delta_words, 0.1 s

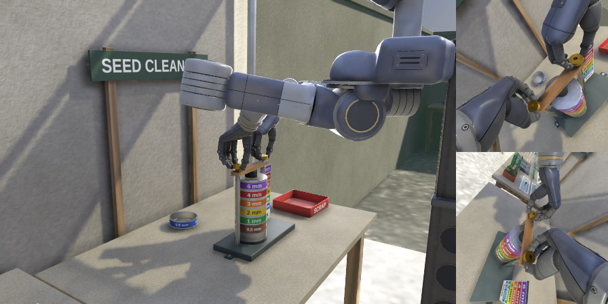R 115 281 1238, -1 100 0, -78 0 -63, 21, tips 15 29 124, 20 66 126, 3 63 126, -13 58 122, -28 59 109. L 31 282 1117, 0 100 0, 63 0 -78, 21, tips 16 -28 124, 21 -63 125, 4 -64 126, -13 -57 122, -28 -60 110. Base. Camera 561, 0 21 98, 100 0 0

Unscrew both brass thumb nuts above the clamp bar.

R right 3 up 1 near 1 ccw 25 tipright 1 close 15t501515496i500488497m501494498r500500500l500500500 L down 1 ccw 25 close 15t502485496i499509497m501508497r500500500l500500500 B500500500
